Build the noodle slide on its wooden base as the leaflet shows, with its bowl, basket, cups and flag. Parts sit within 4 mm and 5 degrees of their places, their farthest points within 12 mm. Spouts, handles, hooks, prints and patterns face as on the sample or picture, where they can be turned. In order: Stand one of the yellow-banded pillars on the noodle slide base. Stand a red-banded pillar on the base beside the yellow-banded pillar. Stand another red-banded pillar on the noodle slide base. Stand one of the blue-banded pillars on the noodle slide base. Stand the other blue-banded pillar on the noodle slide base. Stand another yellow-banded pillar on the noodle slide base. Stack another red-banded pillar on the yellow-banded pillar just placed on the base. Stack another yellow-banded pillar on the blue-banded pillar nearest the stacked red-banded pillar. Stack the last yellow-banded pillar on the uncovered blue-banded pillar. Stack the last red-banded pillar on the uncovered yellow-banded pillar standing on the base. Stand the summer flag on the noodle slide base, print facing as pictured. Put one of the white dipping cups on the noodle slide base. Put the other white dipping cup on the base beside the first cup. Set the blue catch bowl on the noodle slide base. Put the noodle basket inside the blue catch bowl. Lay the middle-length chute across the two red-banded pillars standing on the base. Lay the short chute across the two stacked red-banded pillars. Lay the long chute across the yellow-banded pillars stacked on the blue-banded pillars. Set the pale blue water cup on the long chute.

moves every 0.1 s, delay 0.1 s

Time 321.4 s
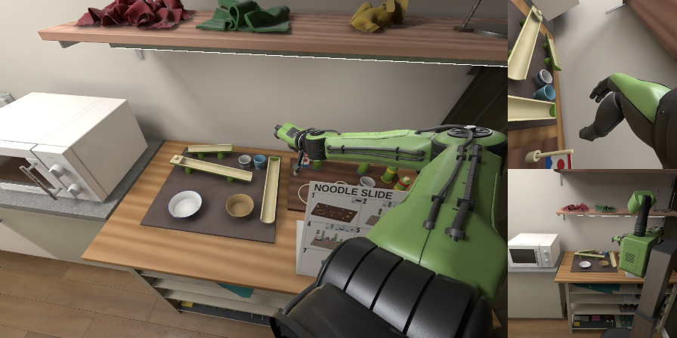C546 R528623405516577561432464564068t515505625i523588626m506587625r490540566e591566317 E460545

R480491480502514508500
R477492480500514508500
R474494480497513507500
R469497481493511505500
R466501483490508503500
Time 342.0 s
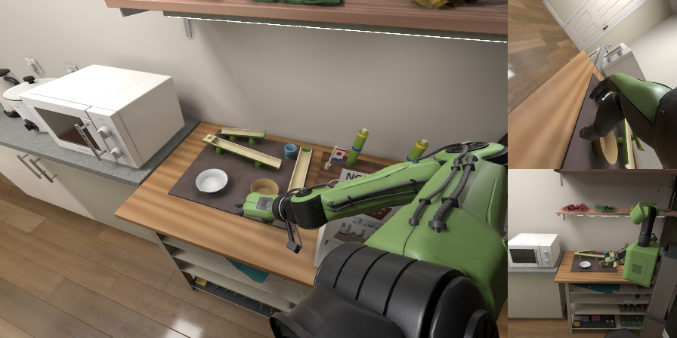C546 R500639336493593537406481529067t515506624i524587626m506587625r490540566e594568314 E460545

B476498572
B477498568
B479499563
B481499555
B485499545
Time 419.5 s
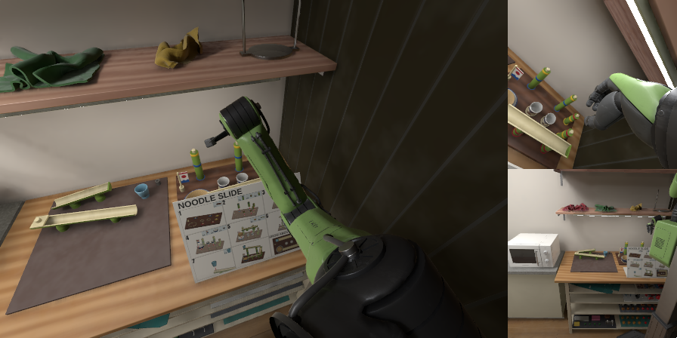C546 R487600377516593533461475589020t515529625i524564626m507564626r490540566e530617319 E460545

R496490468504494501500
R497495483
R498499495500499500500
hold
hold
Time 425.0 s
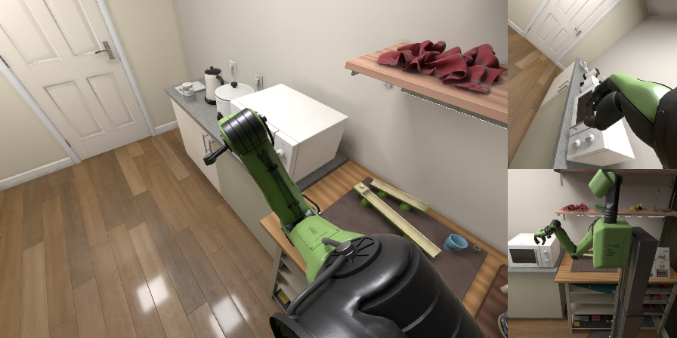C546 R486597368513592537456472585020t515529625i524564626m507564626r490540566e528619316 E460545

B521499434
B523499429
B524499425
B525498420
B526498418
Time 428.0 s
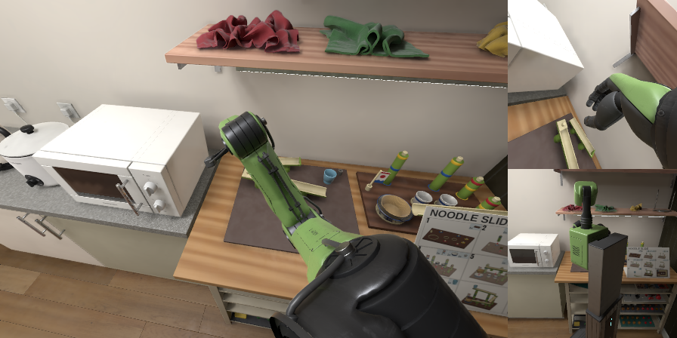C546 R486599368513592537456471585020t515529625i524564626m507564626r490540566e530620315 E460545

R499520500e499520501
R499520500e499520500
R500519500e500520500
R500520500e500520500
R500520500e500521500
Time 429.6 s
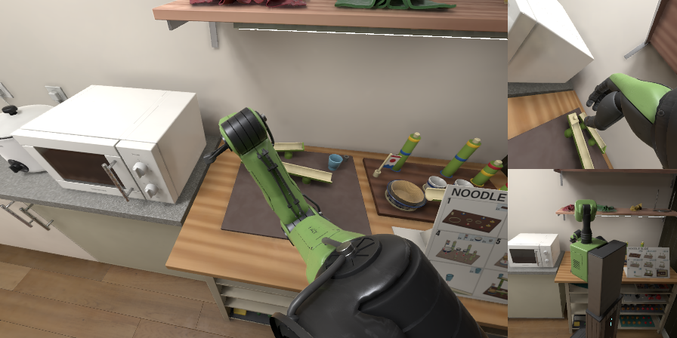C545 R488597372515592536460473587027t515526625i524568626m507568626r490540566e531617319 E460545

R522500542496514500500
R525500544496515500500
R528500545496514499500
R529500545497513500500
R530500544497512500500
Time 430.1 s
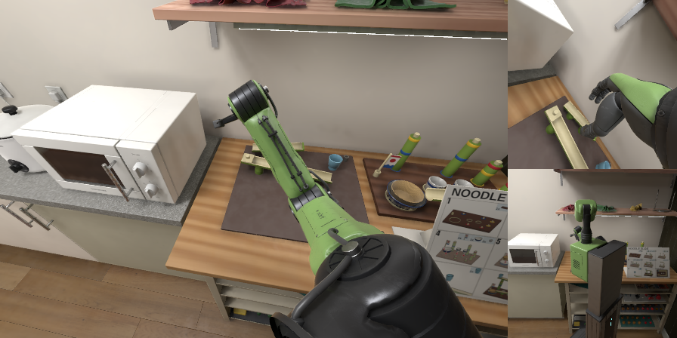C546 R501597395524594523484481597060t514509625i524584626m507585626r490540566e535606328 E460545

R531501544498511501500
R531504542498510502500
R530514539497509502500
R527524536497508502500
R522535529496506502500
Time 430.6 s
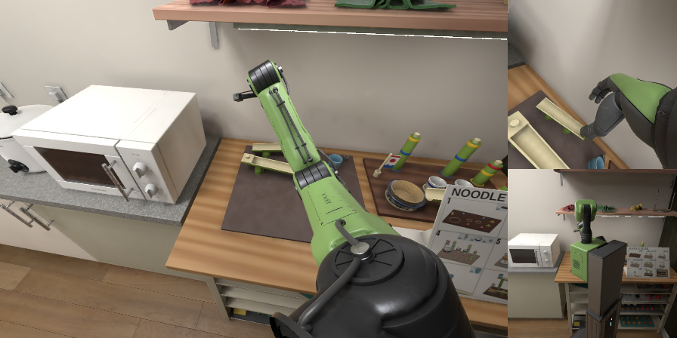C546 R515600415525596513502486599061t515509625i524584626m507585626r490540566e536597334 E460545

R517543523495504501500
R512548517495503501500
R508550512495502502500
R504547508496501502500
R502540506498500501500
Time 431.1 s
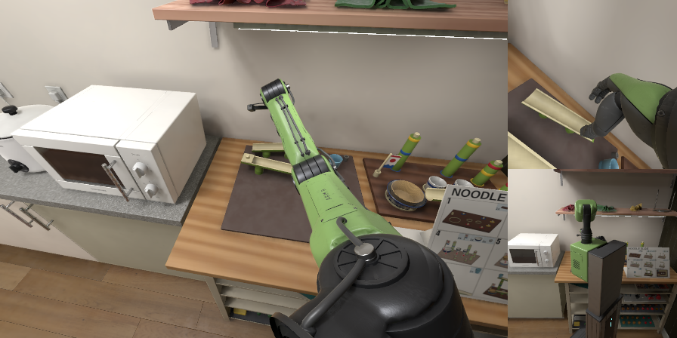C546 R524623427523597500511497599061t515509625i524584626m507585626r490540566e534595335 E460545

R501532504499499501500
R500525502
R500513500500499500500
R500504499
hold
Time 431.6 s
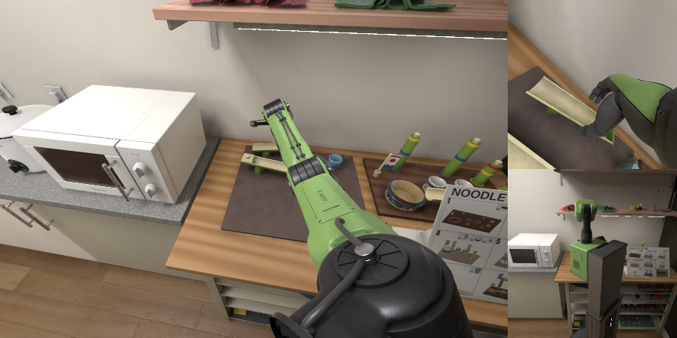C546 R525639429521598498510500599061t515509625i524584626m507585626r490540566e532596334 E460545

hold
R500508501500499500500
R500517502500498500500
R500518501500498500500
R500513500
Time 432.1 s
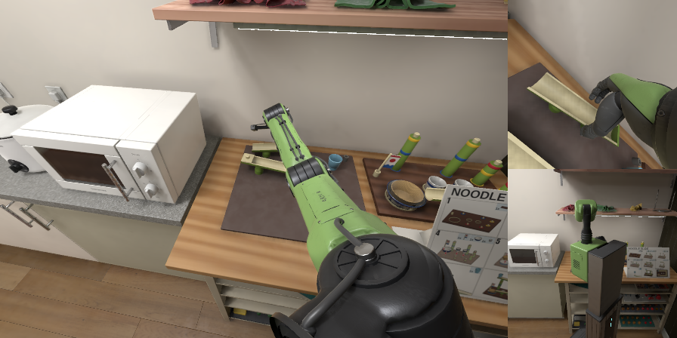C546 R525645429522598498508500600061t515509625i524584626m507585626r490540566e531597334 E460545

R500507500
hold
hold
Rt500505500i500497500m500496500
Rt500513500i500489500m500488500
Rm500488500
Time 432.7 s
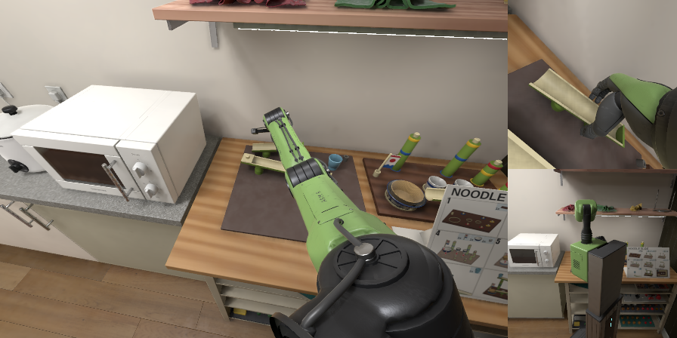C546 R525646429521598498508500600059t515510625i524584626m507584626r490540566e531597334 E460545

Rt500510500i500489500m500489500
Rt501502499i499501499m499499499
Rt501510498i499499499m499497498r500500498
Rt502518496i499496498m499495497r500500497
Ri499493499m500493498
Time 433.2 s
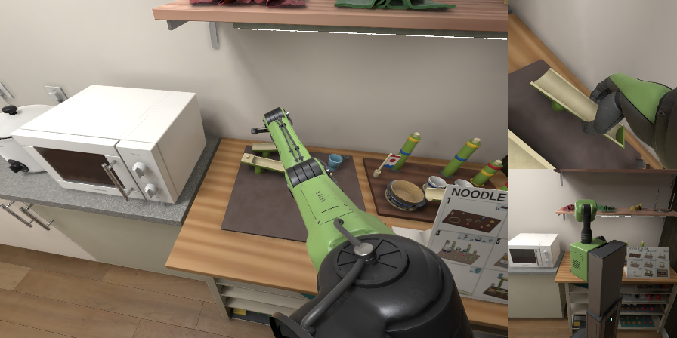C546 R525646429521598498508500600043t515519624i523576625m506576625r490540565e531597334 E460545

Rt500518496i499489498m500489497r500500497
Rr500500497
hold
Rr500500497
hold
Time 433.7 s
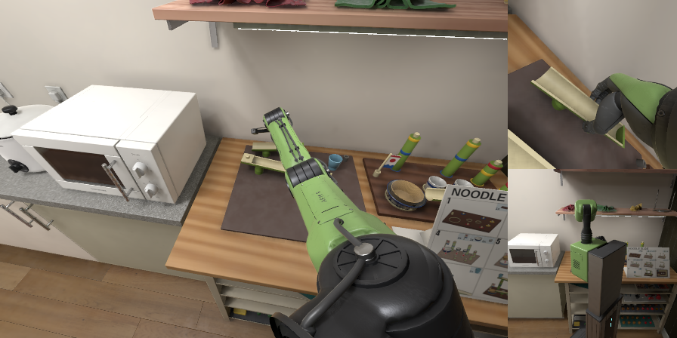C546 R525647429521598498508500600041t515520624i523575625m506576625r490540560e531597334 E460545

Ri500491499r500501497
hold
hold
Rr500501499
R500496499
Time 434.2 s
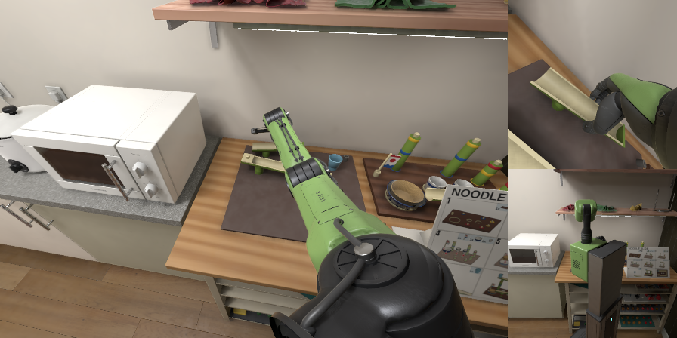C546 R525646429521598498508500600041t515520624i524575625m506576625r490541557e531597334 E460545

R500492499
R500488500r500501499
R500488500
R500491500500500500500
hold
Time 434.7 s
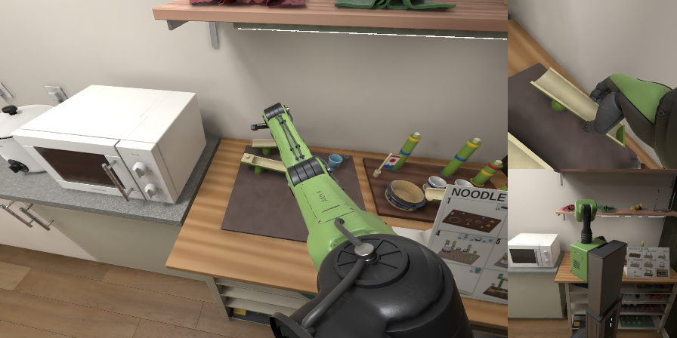C546 R525642429522598498508500600041t515520624i524575625m506576625r490543556e531597334 E460545

hold
hold
R500492500500500500500
R500483499500501500500
R501476496500503500500
R503473492500505500500
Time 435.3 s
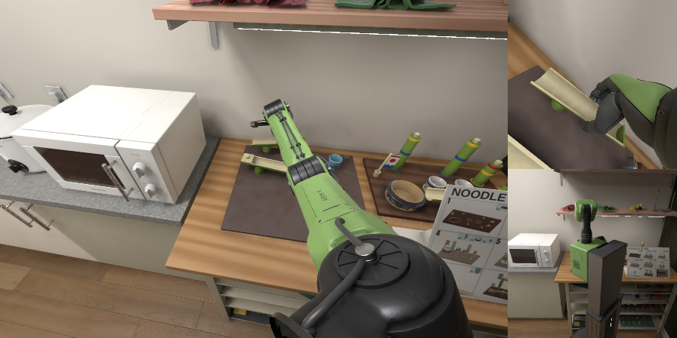C546 R525638429522597498509500600041t515520624i524575625m506576625r490543556e532596334 E460545

R506475483500509500500
R509480474500512500500
R509487471503510498500
R507493472507505497500
R504498476511500497500
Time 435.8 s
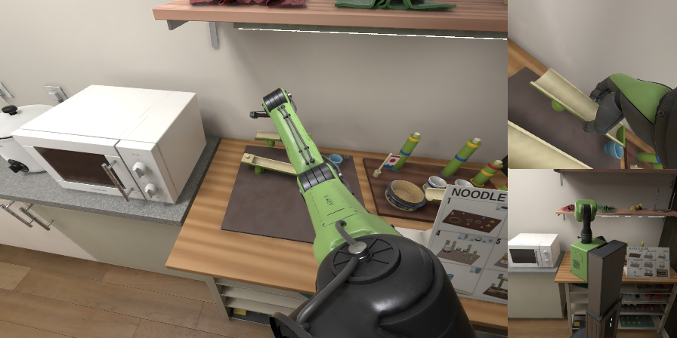C546 R528626419522597497524497597041t515520624i524575625m506576625r490543556e540600331 E460545

R501499481514495497500
R499498485515491497500
R497498488515489498500
R496498489514488499500
R495498490512487499500
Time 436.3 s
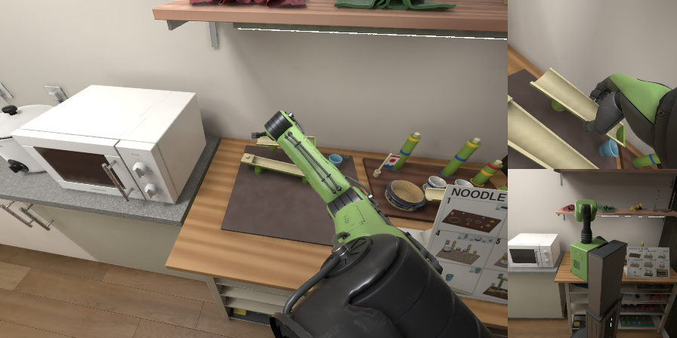C546 R529625410525593528511468594041t515520624i524575625m506576625r490543556e563608318 E460545

R494498491511486499500
R494498491510484499500
R493498491508483498500
R493498491506483498500
R492498491505483498500
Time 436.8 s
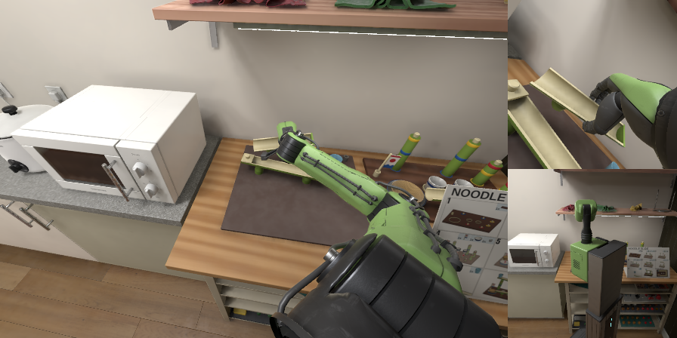C546 R526623406517585550487452587041t514520624i524575625m506576625r490543556e578601312 E460545

R491497492503482497500
R490496492502482496500
R490496492501482496500
R489495492499482496500
R488494493498482496500
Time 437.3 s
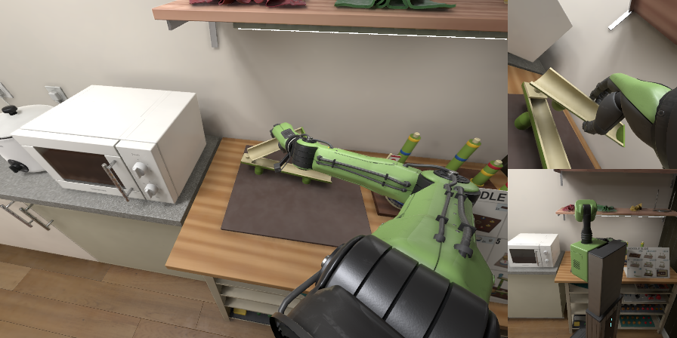C546 R520621402502581559453449572041t514519624i524575625m506576625r490543556e591577314 E460545

R486493494497482495500
R484492495496483494500
R482491495495484494500
R480490495494484494500
R477488494493484494500
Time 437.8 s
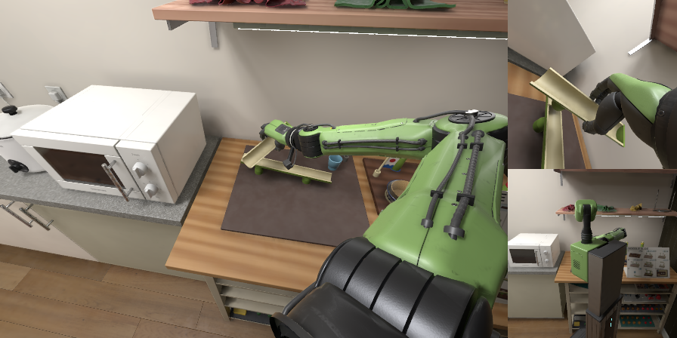C546 R511617398493585552427460555041t514519624i524575625m506576625r490543556e585549323 E460545

R474486493492484494500
R470483491491485493500
R466479488491486493500
R462474484491487494500
R461471479492488495500
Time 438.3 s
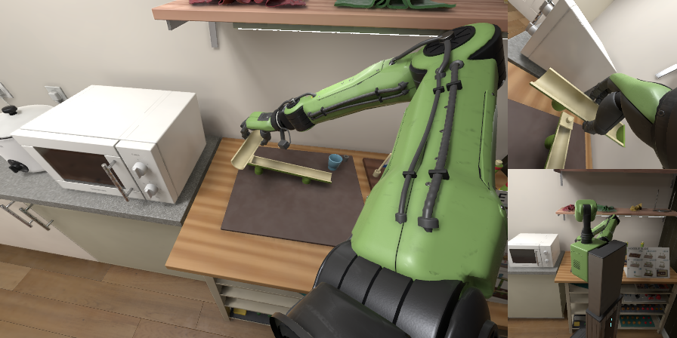C546 R495609392491593535410478536041t514519624i524575625m506576625r490543556e564523329 E460545

R463470474494489495500
R466470470496491496500t500518497
R469470467497492496500
R473469465498492496500
R479464466498491497500
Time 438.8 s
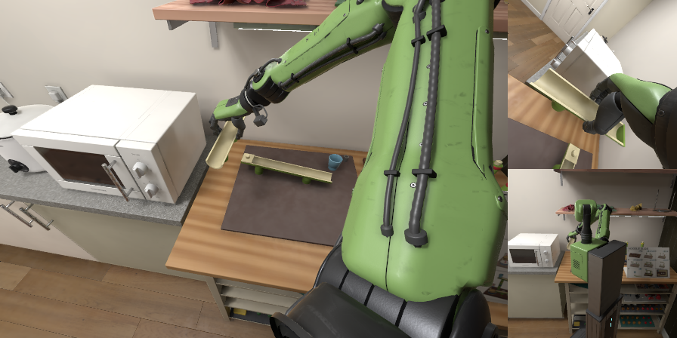C546 R476593376495597524403489520041t514519624i524575625m506575625r490543556e547503323 E460545

R486459469497491498500
R495455473496490498500
R502452477496489499500
R508450480497488500500
R512450481498487500500
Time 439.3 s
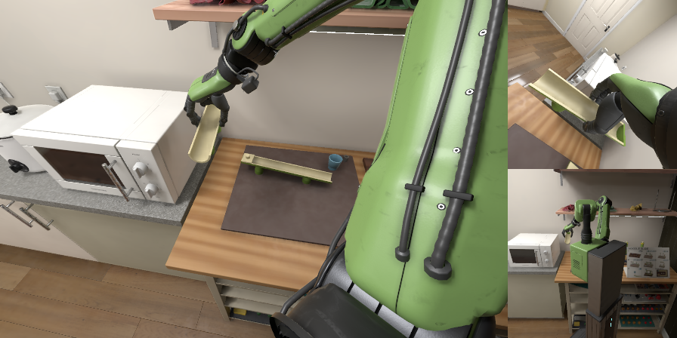C546 R472569361494598518400494502041t513519624i524575625m506575625r490543556e549491310 E460545

R516452479499486501500
R519455477499485501500
R521463476499485501500
R520471476499485501500
R517479479500486500500
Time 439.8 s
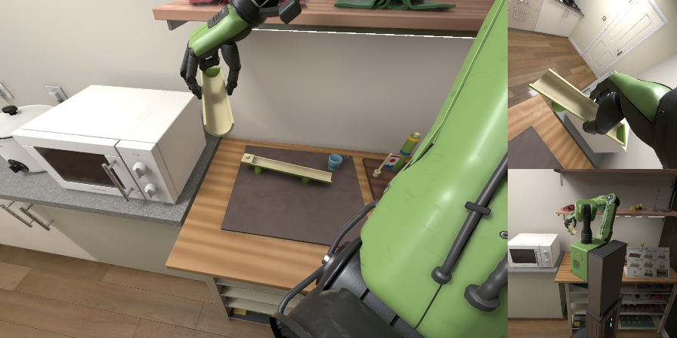C545 R481545348489598514403493475041t513519624i524575625m506575625r490543556e561489300 E460545

R513486485500489500500
R507494492t502519496i498491499m500490498
R502499498499498500500
hold
hold
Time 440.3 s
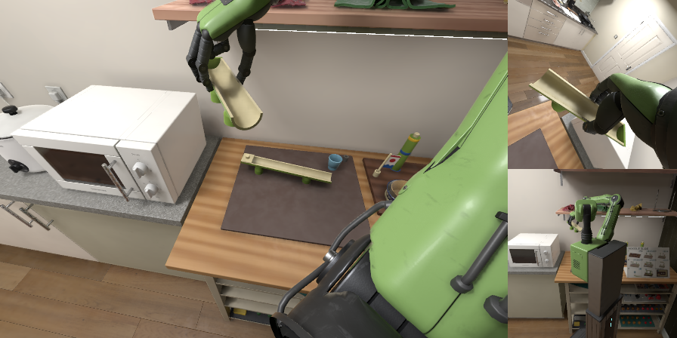C546 R486540343487598513408492463041t514519624i523575626m507575625r490543556e565489298 E460545

hold
R500503499e500504500
R500510499e500510500
R500518500e500517500
R500523501e500521501
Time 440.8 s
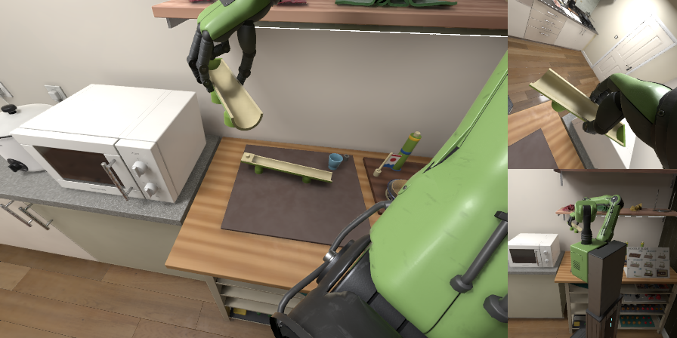C545 R486541342487598513408492463041t514519624i523575626m507575625r490543556e565489299 E460545

R500527500e500523502
R500526499e500523502
R501523499e500522501
R501521500e500522500
R501521500e500521500
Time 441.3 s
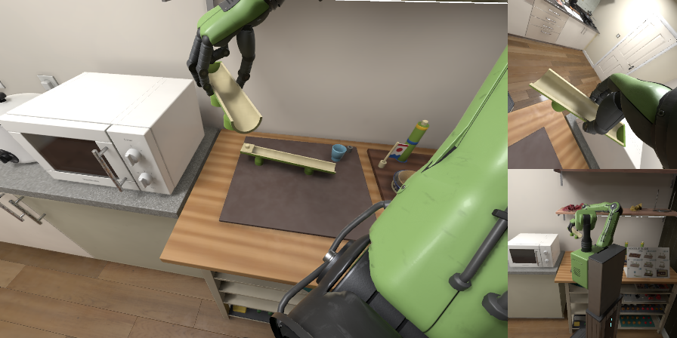C546 R486542343487598512408492462041t514519624i523575626m507575625r490543556e564491299 E460545

R501522499e500521500
R501522499e500521500
R501520500e500521499
R501515500e500519497
R500508499e500512496
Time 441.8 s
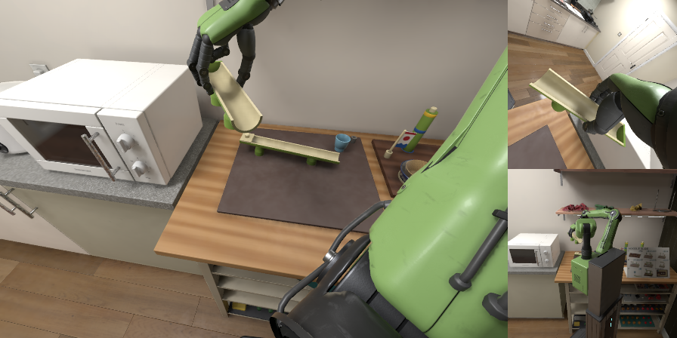C546 R486542343487598512408492462041t514519624i523575626m507575625r490543556e564490299 E460545

R500502499
hold
Rt503519496
hold
hold
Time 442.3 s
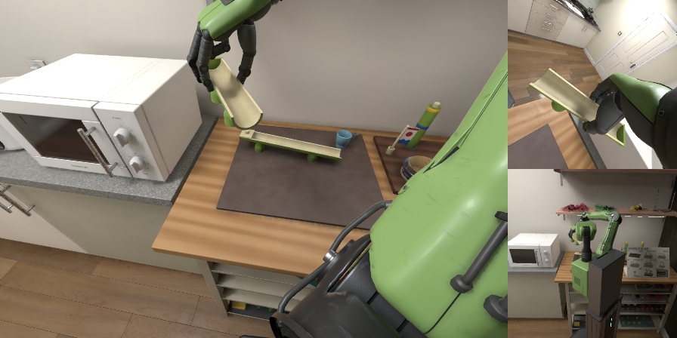C546 R486540343487598513408492463041t514519624i523575626m507575625r490543556e565489299 E460545

B499500502
B495500507
B488500515
B482500521
B476500525
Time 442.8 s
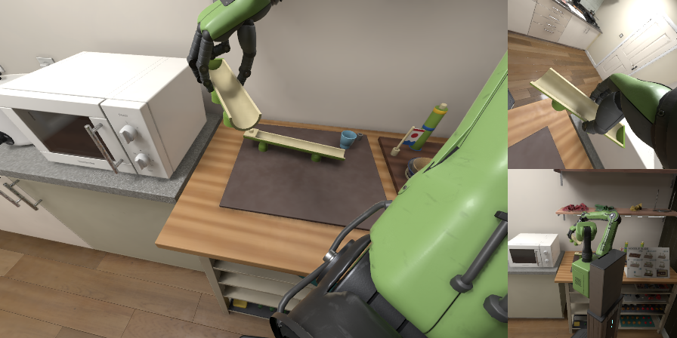C546 R486541342487598512408492463041t515519624i523575626m507575625r490543556e565489298 E460545

B470500530
B464499538
B460499545
B456499551
R500500499 B452499558
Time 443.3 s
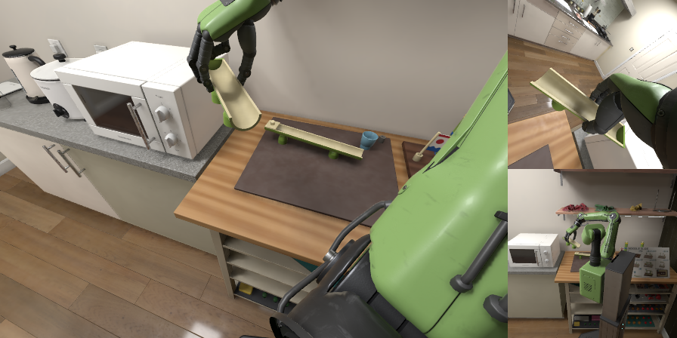C546 R486541343487598512408492463041t515519624i523575626m507575625r490543556e565489298 E460545

R500500499t500519496i500491498 B448498565
B445498570
B443498574
B442497578
B440497581
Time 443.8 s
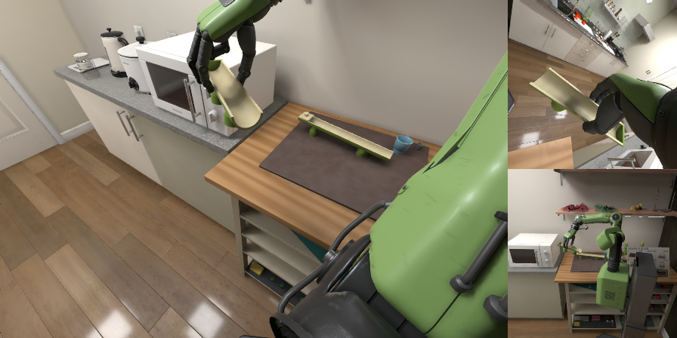C545 R486541342487598513407493463041t514519624i524574625m507575625r490543556e565489299 E460545

B439496581
B440496582
B441496581
B443496577
B444496575
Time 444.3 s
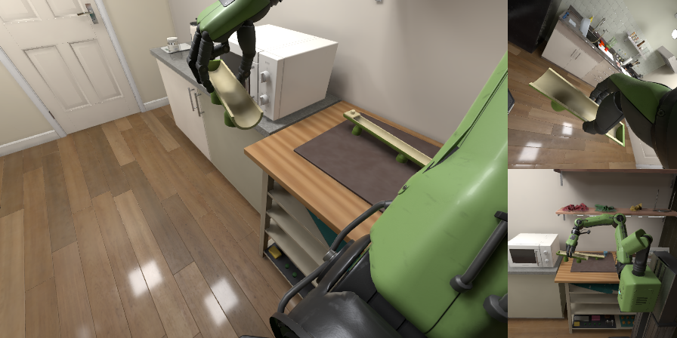C545 R486541342487598513407493463041t514519624i524574625m507575625r490543556e564489298 E460545

B447496571
B451497566
B455497560
Rt502519496i499492499 B459498555
B463498548
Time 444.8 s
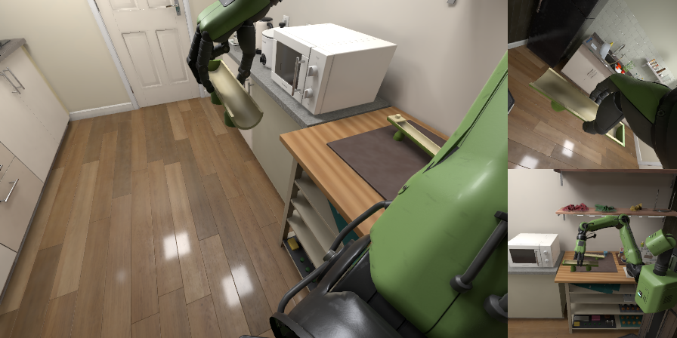C545 R486541342487598513407492463041t514519624i524574625m507575625r490543556e564489298 E460545

B469498541
B474499534
R499500501500500500500 B480499525
B487499518
R500499501 B493499510
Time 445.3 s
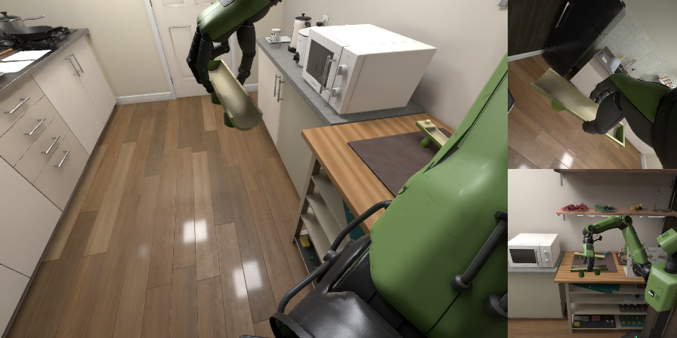C545 R486541342487598513407492463041t514519624i524575626m507575626r490543556e564489299 E460545

B498499502
B499499495
B498499487
B497499478
B496499468
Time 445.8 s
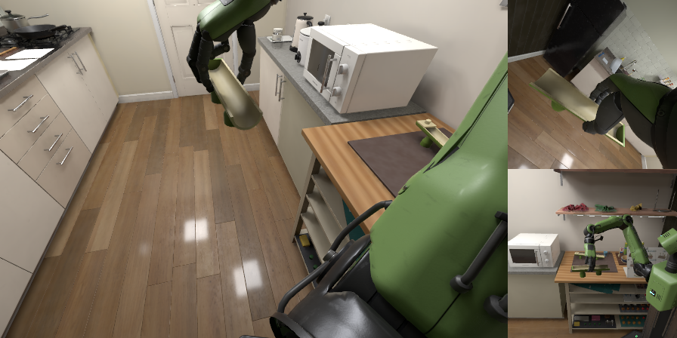C546 R486541343487598513407493463041t514519624i524575626m507575626r490543556e566489297 E460545

B494499460
B492500452
B491500444
R501499499 B491500437
B490500431
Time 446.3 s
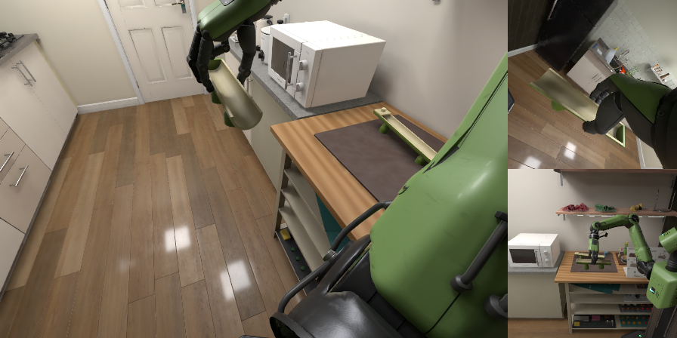C546 R486540343487598513407492463041t514519624i524575626m507575626r490543556e567489297 E460545

B489500427
B489500422
B488500418
B487500416
B487500414
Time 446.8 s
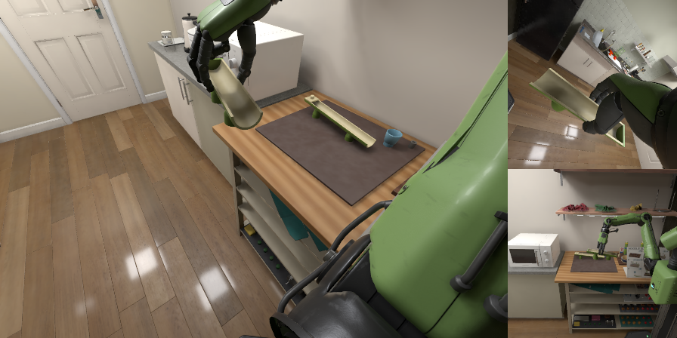C546 R486541343487598513408492463041t514519624i524575626m507575626r490543556e567489296 E460545

R500499499t503519496m499490497 B487500412
B487501413
B488501414
B488501417
B488500422
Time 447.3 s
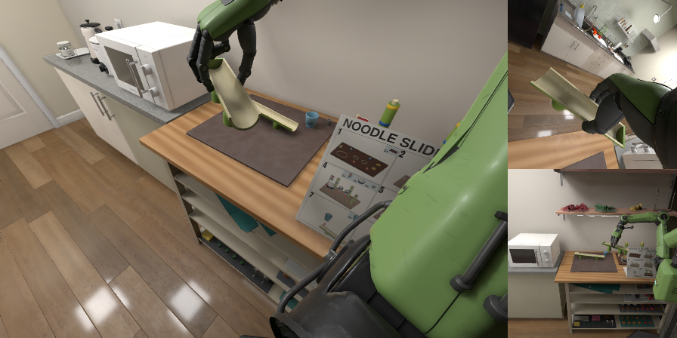C546 R486540343487598513408492463041t516519624i524575626m506575625r490543556e567489296 E460545

B488500426
B489500430
B490500436
Rt500519496 B492500443
B493500450
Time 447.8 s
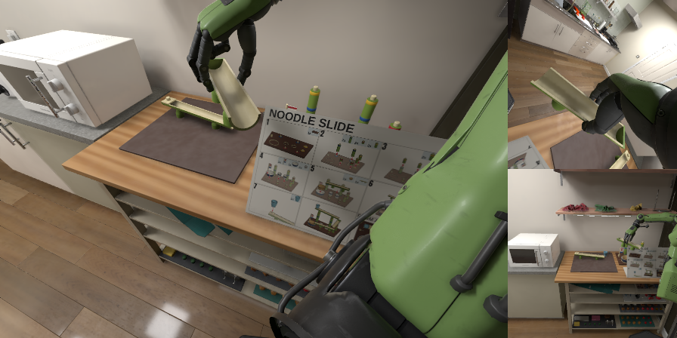C546 R486540343487598513408492463041t516519624i524575626m506575625r490543556e564489299 E460545

B493500458
B494500467
B496500476
B498500485
R498501500 B499500494
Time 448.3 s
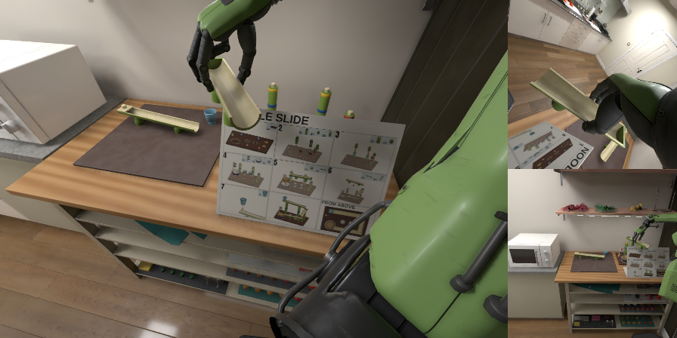C545 R486540343487598513408492463041t515519624i524575626m506575625r490543556e565489298 E460545

B507500491
B521499475
R500500502 B534499462
B540499460
R498501503 B536499463
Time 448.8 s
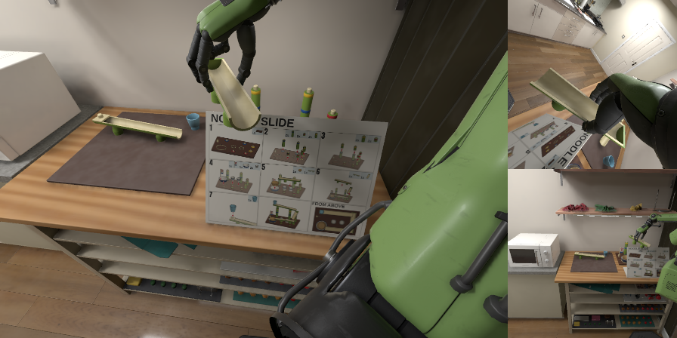C545 R486540343487598513408492463041t515519624i524575626m506575625r490543556e564489300 E460545

B524500474
hold
hold
hold
hold
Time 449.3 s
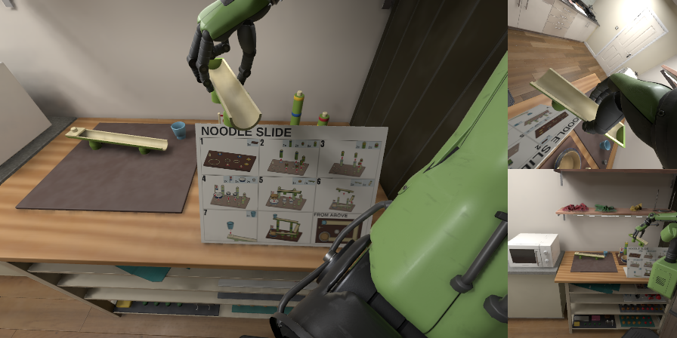C546 R486540343487598513407492463041t515519624i524575626m506575625r490543556e564489298 E460545

hold
hold
R500500499
hold
hold
